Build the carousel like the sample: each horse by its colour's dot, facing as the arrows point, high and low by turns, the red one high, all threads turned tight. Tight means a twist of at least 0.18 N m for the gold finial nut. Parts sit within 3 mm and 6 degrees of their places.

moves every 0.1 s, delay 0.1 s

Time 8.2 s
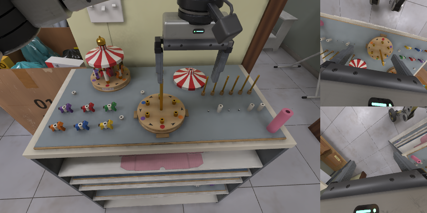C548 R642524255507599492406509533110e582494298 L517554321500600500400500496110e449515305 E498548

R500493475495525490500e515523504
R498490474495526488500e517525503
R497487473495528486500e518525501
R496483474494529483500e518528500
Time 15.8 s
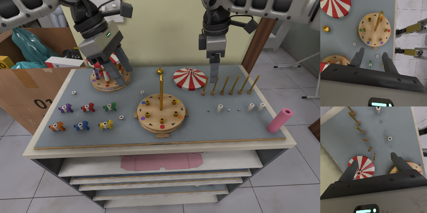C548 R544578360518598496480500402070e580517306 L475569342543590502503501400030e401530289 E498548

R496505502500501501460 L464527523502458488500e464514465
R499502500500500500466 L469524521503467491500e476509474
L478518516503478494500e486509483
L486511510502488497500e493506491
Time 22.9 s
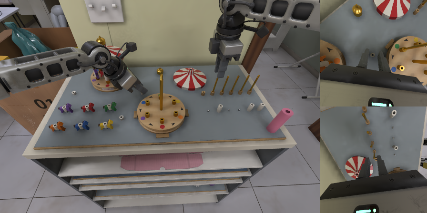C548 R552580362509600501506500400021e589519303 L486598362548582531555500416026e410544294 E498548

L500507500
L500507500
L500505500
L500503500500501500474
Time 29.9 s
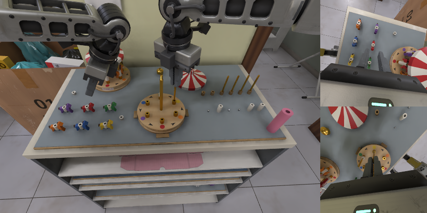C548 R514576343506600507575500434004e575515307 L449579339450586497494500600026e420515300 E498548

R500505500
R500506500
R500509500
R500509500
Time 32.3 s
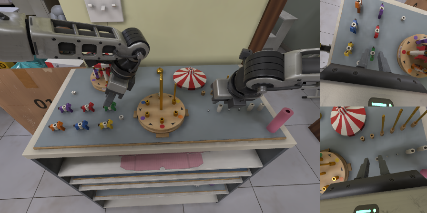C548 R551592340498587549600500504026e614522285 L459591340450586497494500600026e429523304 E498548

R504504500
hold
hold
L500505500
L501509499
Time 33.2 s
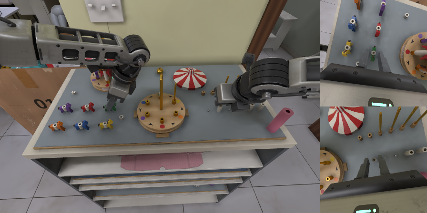C548 R553593340497587550600500506026e616523283 L459597340450586497494500600026e430526304 E498548

L500507500
L500504500500500500474
L500502500
hold
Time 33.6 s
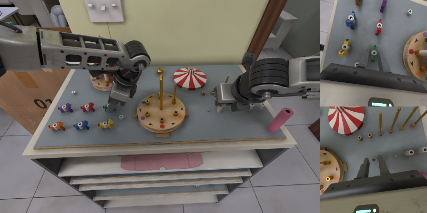C548 R553593340497587550600500506026e616523283 L459599340450586497494500600026e430527304 E498548

hold
hold
hold
hold
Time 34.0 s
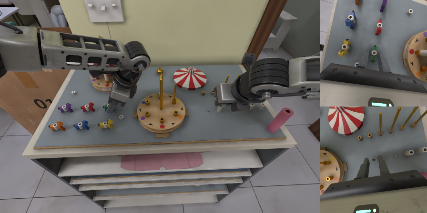C548 R553593340497587550600500506026e616523283 L459600340450586497494500600013e430527304 E498548

hold
L500499500
L500494500
L500487500
L500480500500503500500
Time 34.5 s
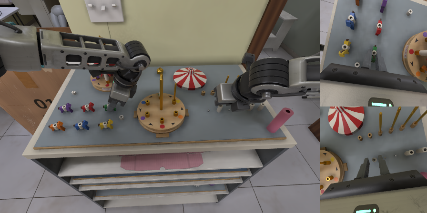C548 R553593340497587550600500506026e616523283 L459599340450586497494500600012e430527304 E498548

L502475501500509500500
L507473502500524500500
L513473503500539500500
L517477503500548500500e487476493
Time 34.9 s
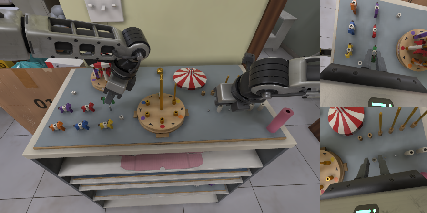C548 R553593340497587550600500506026e616523283 L460589340450587506512500599012e427520303 E498548

L520483504500551500500e486479492
L522488505499553500500
L522491504499553500500
L522492504500553500500
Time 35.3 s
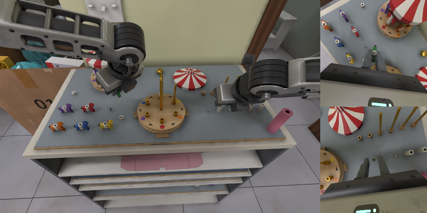C548 R553594340497587550600500506026e616523283 L470581342471587540582500558012e418512298 E498548

L522493503500553500500e473497486
L522494503500553500500e475498486
L521494503500552500500e475501486
L520494503500549499500e484501490
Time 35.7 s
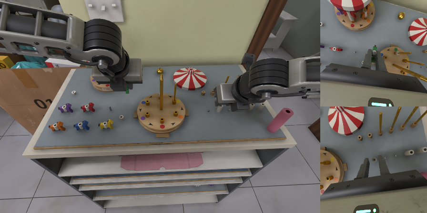C548 R553593340497587550600500506026e616523283 L479578343508587549599501484012e408511293 E498548

L519494503500545499500e490499493
L519493502500543500500e497504499
L519492502500542500500
L519491502500542500500
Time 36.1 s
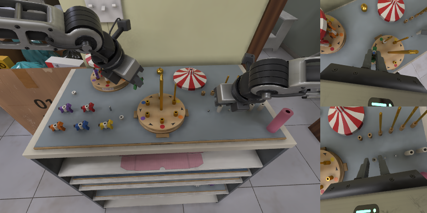C548 R553593340497587550600500506026e616523283 L487575345536587534568500427012e406513292 E498548

L521491503501541500500
L522490503501539500500
L519493503501530500500
L514496503500520500500
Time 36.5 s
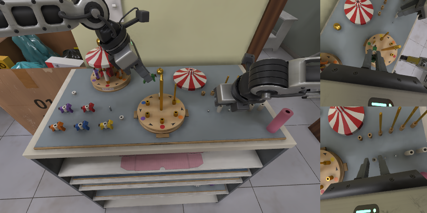C548 R553593340497587550600500506026e616523283 L496571346549587509518500402012e413519297 E498548

L507499502500510500500
L502500501
hold
hold
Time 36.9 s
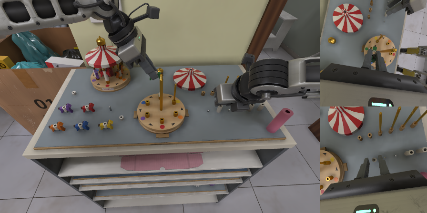C548 R553593340497587550600500506026e616523283 L499571347550587502505500400012e416520299 E498548

R500505500 L504500502
R500509501 L508501504
R501512501 L509502505
R500513500 L507504504
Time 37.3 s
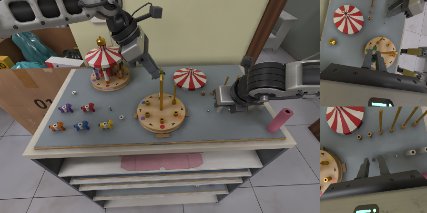C548 R553597341497587550600500506026e616525283 L501571348550587502505500400012e419521300 E498548

R500509500 L504507503
R500505500500500500474 L502509501
R500502500 L501509500
R500500500 L500509500
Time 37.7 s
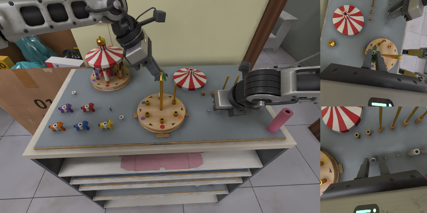C548 R553599341497587550600500506014e616526284 L502574349550587503506500400012e420522301 E498548

R500494500 L500514500
R499486500 L500519500
R493476500500497500500 L500524500
R485468500500493500500 L500526500
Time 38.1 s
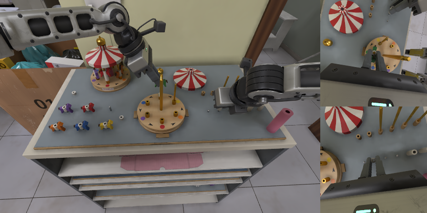C548 R552594341496587550600500507013e616524283 L502582349550587503505500400012e420526301 E498548

R471464501500486500500e492481507 L500524500
R458465500500481500500e484478514 L500518500
R451468499500478500500 L499511500
R449471498500477500500 L499505500500500500511
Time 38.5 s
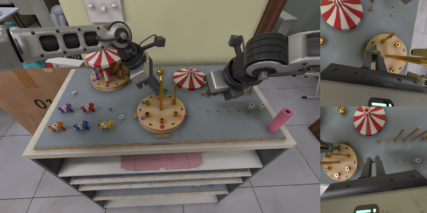C548 R536579340484587547595500532013e610516288 L502590349550587503505500400012e421530301 E498548

R452475499500480500500
R458479500500485500500
R470486501500490501500 L500495500
R482491502500495501500 L500488500
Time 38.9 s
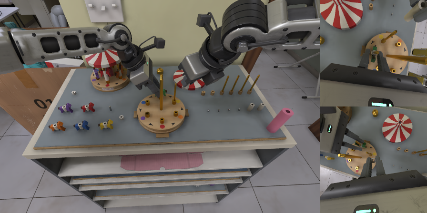C548 R520570340474587543585499552013e603512294 L502590349550587502506500400023e421530301 E498548

R492496501 L496481500
Re497496501 L489479498
R500500500500500500500 L476482493
L465488486
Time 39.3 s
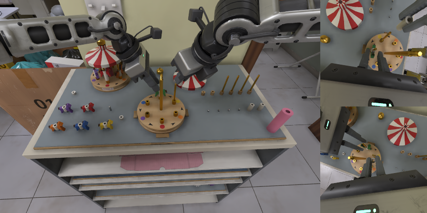C548 R516569340473587542584500554013e600511296 L499582348550587503505500400023e418527300 E498548

L459495480
L458500475
L459505472500501500500
L461508470500501500503
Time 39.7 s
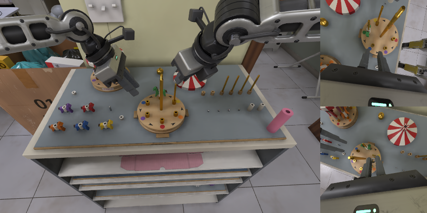C548 R517569340473587542584500555013e600511296 L482580339550587503506500400023e403526291 E498548

L462513469
L464516470
L470518474e477503472
L476517480
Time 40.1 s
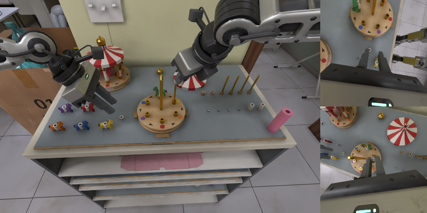C548 R517569340473587542584500555013e600511296 L465587325550586503505500400026e386528274 E498548

L484514487
L491510493
L496505498
L499502500
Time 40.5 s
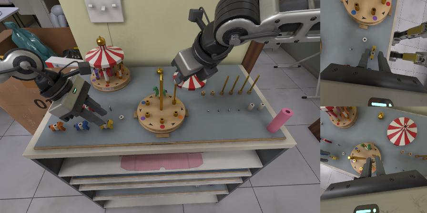C548 R517569340473587542584500554013e600511296 L460591321550586502505500400026e383529269 E498548

hold
L500500500
hold
R497500503
R494501507
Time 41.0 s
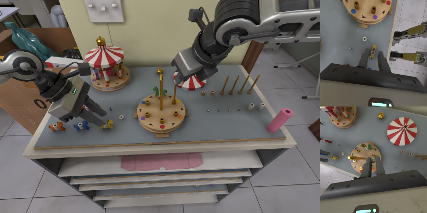C548 R516569340473587542584500554013e600511296 L460592321550587502505500400026e383529269 E498548

R493502508
R494502507
R497503504 L500504500
R499504502 L500509500
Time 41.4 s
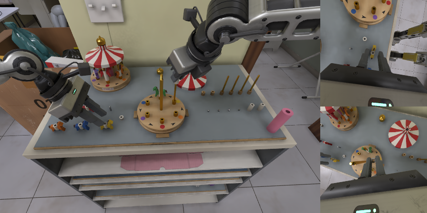C548 R514570343473587542584500554013e597511298 L460592321550587502505500400026e383529269 E498548

R500506501 L500513500
R500508500 L500514499500499500500
R500515500 L500513499
R500523499 L500510500
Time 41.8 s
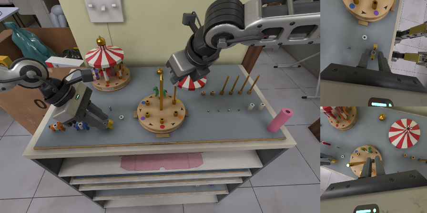C548 R514574344473587542584500555013e596513299 L460598321550587503506500400026e384532270 E498548

R500529500 L500507501
R500531500 L500504500500500500474
R500527500e496512504
R500521500e496506503
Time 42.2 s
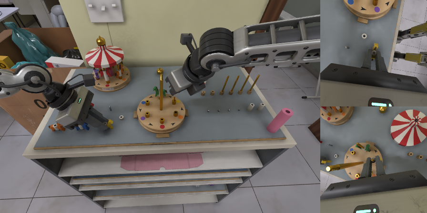C548 R514585344473587542584500555013e595518300 L460600321550587503506500400012e384532270 E498548

R500512500e497504502 L500495500
R500506500500500500510 L500488500
L501481500500499500500
L504479500500496500500
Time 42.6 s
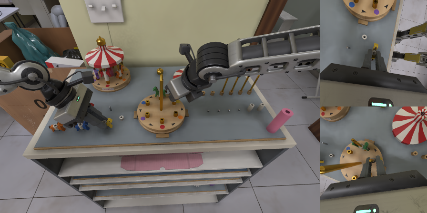C548 R514590344473587542584500555023e595521301 L460595321550587503506500400012e383531269 E498548

R500495500 L515478501500489500500
R501491499 L527479502500481500500
R504490496 L534482501500475500500
R507492493 L535486500500471500500e513487519
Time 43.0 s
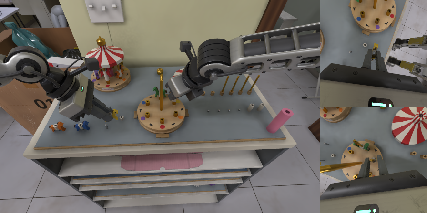C548 R514587343473587542584500554023e596519300 L470587322547587515531500405012e385527272 E498548

R511493492499501499500 L535488499500469500500e519489525
R519492495498504498500 L534488499500468499500e523495528
R526490498496506498500 L533489500500466499500
R531490501495508498500 L533489500500464500500
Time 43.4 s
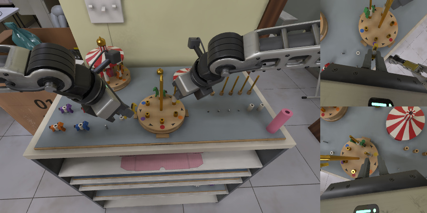C548 R522584341476588541586500550023e601517296 L484582321535587535570500428012e395524285 E498548

R536489507493511497500 L536488501500461500500
R541489513492514496500 L539486503500457499500e571489541
R543489520490516496500e506492493 L542486507500454499500
R544491524489517496500 L543484511500453500500
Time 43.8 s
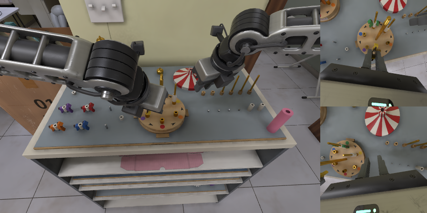C548 R536579345486593535593500536023e606515292 L498576323513587548596500473012e415521298 E498548

R543494527489517497500 L540484518500455500500
R541499527490516498500 L535487525500459500500
R535501525492512498500 L527490530500467499500
R528504522494508499500 L518494531501475499500
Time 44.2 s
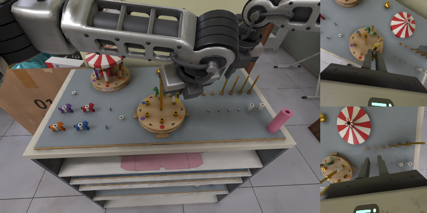C548 R555578357497598520599500511023e605515293 L515571333480587545592501540012e454519305 E498548

R519505516497505499500 L508499525501484499500
R511506509499503499500 L503502517501492500500
R504504504 L500502509500497500500
L500501503
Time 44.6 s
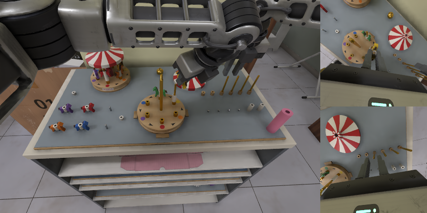C548 R561580362499598517600500506023e603516294 L518570341473587542584500554012e462520304 E498548

R500500500500500500500
hold
hold
L496501502
L493501504
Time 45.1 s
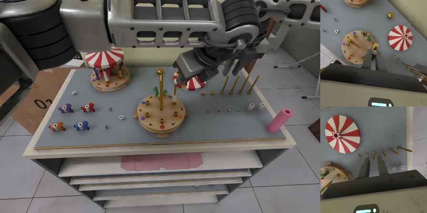C548 R561580362499598517600500506023e603516294 L517571341473587542584500554012e462520304 E498548

L492502505
L493504505
L495507503
L498508501
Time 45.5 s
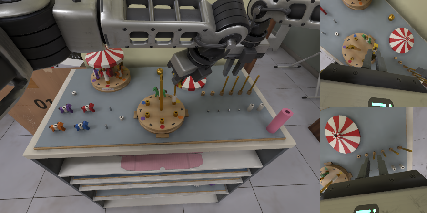C548 R561580362499598517600500506023e603516294 L514572343473587542584500554012e459520305 E498548

L499508500
L500509500
R500504500 L500515500
R500508500 L500522500
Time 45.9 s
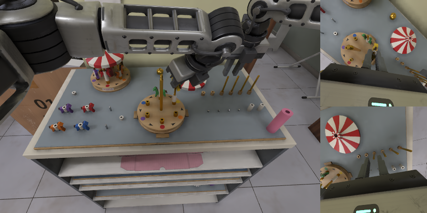C548 R561580362499598517600500506023e603516294 L514577343473587542584500554012e459523305 E498548

R500511499 L500523500
R500512499 L501520500
R500511500 L500513500
R500508500 L500506500500500500511
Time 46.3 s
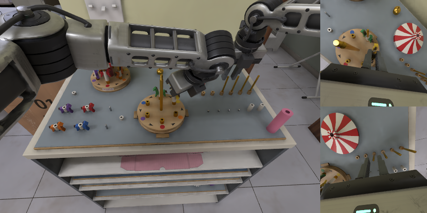C548 R561585362499598517600500506023e603518295 L514585343473587542584500554012e459527305 E498548

R499506500 L500502500
R499504500500500500477 L500500500
L500493500
R500499500 L499485502
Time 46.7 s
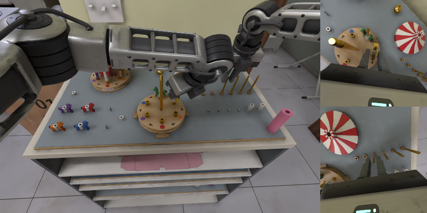C548 R561587362499599517600500506005e603519295 L514586343473587542584500554023e459528305 E498548

R500493500 L495475508
R500487500 L488468516
R499482499 L477467523500502500500
R495481496 L468472525500505500500
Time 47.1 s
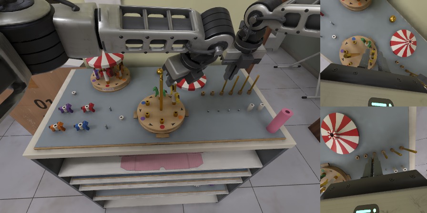C548 R561583362499598517600500506004e603518295 L510574348473587542584500554023e457523305 E498548

R484483489e498488499 L461482517500508500500
R472488481e496487500 L457491506500511500500
R462491474 L455504492500514500500
R457494471 L456514480500516500503
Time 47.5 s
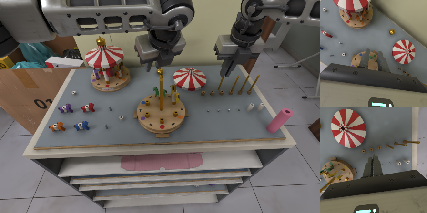C548 R550576354499598518600500506004e602513295 L491568352480587546592500539023e433518304 E498548

R454497470 L461524473500517500500
R454498470 L467530471500517500500
R454499470 L472536470500516500500
R456500471 L475540471500514500500
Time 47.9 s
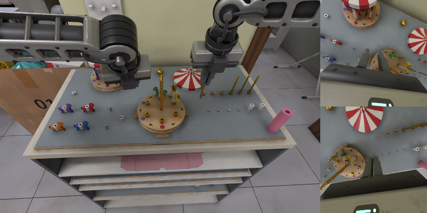C548 R533575343499598518600500506004e597510297 L478578341491586550598500518026e415522298 E498548

R460501473e476492510 L481540477499510500500
R465501477e476492509 L487537484499506500500
R476501483 L493528491
R485501490 L497519496
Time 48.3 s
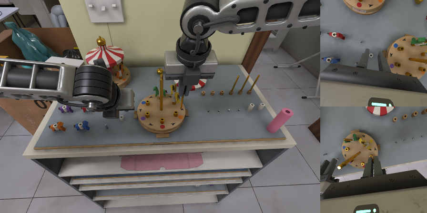C548 R517576332499598517600500506004e586507302 L470595332498587550600500505026e403530291 E498548

R493501495 L499509499
hold
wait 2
R501498500
R500496500
